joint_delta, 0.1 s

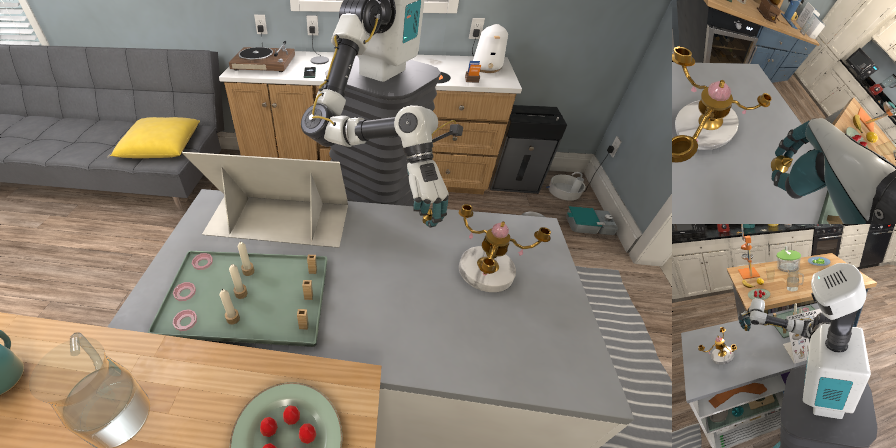R joints 8 47 108 24 -82 43, 463 -479 184, 0 0 -100, 84 -54 0, 19, tips 14 29 124, 23 62 125, 6 63 125, -11 43 56, -22 42 51. Torso joints 462. Base. Camera 759 -1135 798, -50 54 -68, 75 66 -3

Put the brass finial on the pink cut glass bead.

R498503501502501502485t501520494i499491497m500489495r500500500l501499500 B506504500
